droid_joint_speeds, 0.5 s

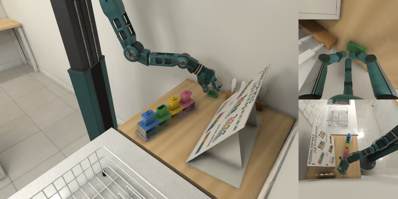R joints -1 13 78 -7 -28 -138, 620 52 950, 46 34 -82, -84 47 -28, 11, tips 0 -15 153, 10 6 151, -13 7 152. Torso joints 838. Base. Camera 599 -906 1549, -28 76 -59, 95 32 -5

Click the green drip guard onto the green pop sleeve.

[-0.03, 0.01, 0.14, -0.08, -0.20, 0.05, 0.87, 0.000, 0.000, 0.000, 0.008, 0.005, 0.002, 0.000, 0.000, 0.000, 0.000, 0.000, 0.000, 0.000]
